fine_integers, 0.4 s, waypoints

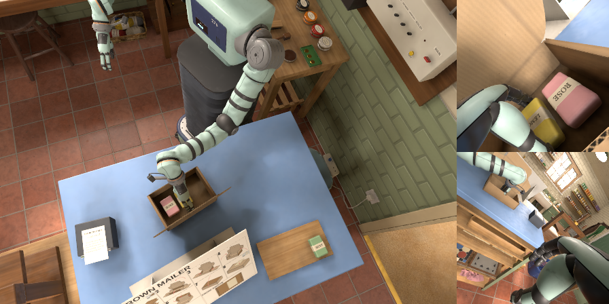R 408 -214 1032, 12 12 -99, 69 70 17, 52, tips 13 7 105, 18 72 106, 3 72 105. L 532 360 880, 0 0 -100, -16 -99 0, 81, tips 13 10 103, 18 -89 104, 3 -89 105. Base. Camera 629 587 2031, -29 -20 -93, -73 68 8
40814,-21355,103215,11675,28334,2447,5218,1272,719,10468,1762,7175,10567,309,7220,10516,53198,35991,88039,-31316,2442,45,8060,1271,1017,10336,1762,-8925,10415,285,-8890,10541,0,0,0

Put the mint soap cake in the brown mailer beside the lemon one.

40842,-21376,103202,11674,28333,2463,5263,1281,685,10469,1752,7136,10566,317,7092,10521,51342,36185,94778,-31314,2445,41,8060,1279,937,10358,1763,-8835,10411,293,-8872,10537,-6,13,-1
